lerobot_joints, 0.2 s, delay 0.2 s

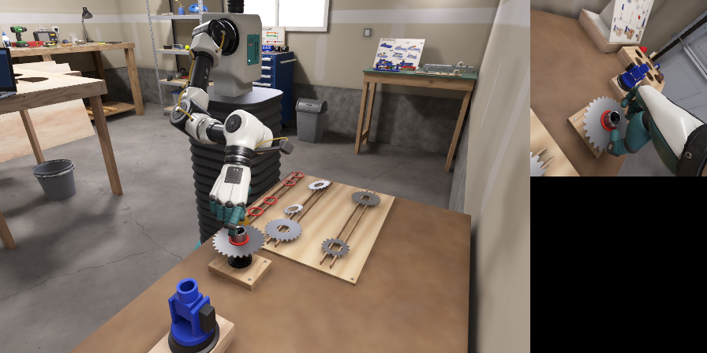R joints 19 46 75 8 -76 58, 446 -654 894, -2 -7 -100, 38 -92 6, 31, tips 16 15 107, 16 78 108, 6 44 74, -10 40 65, -22 40 58. Torso joints 359. Base. Camera 786 -1106 1300, -46 77 -44, 86 51 0
{"j1.pos": 19.0, "j2.pos": 45.6, "j3.pos": 74.7, "j4.pos": 7.7, "j5.pos": -76.2, "j6.pos": 58.5, "grip.pos": 32, "thumb_x.pos": 15.6, "thumb_y.pos": 15.1, "thumb_z.pos": 107.2, "index_x.pos": 15.8, "index_y.pos": 78.2, "index_z.pos": 108.0, "middle_x.pos": 6.3, "middle_y.pos": 43.6, "middle_z.pos": 74.2, "ring_x.pos": -9.7, "ring_y.pos": 40.4, "ring_z.pos": 65.2, "little_x.pos": -21.8, "little_y.pos": 39.8, "little_z.pos": 58.5, "t1.pos": 359.1, "forward.pos": 0.0, "left.pos": 0.0, "turn_left.pos": 0.0}

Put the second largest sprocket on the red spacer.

{"j1.pos": 19.2, "j2.pos": 46.6, "j3.pos": 76.0, "j4.pos": 8.7, "j5.pos": -77.7, "j6.pos": 58.3, "grip.pos": 32, "thumb_x.pos": 15.5, "thumb_y.pos": 14.9, "thumb_z.pos": 107.1, "index_x.pos": 15.6, "index_y.pos": 78.1, "index_z.pos": 108.0, "middle_x.pos": 6.3, "middle_y.pos": 43.6, "middle_z.pos": 73.7, "ring_x.pos": -9.7, "ring_y.pos": 40.4, "ring_z.pos": 65.4, "little_x.pos": -20.7, "little_y.pos": 38.8, "little_z.pos": 59.4, "t1.pos": 359.1, "forward.pos": 0.0, "left.pos": 0.0, "turn_left.pos": 0.0}
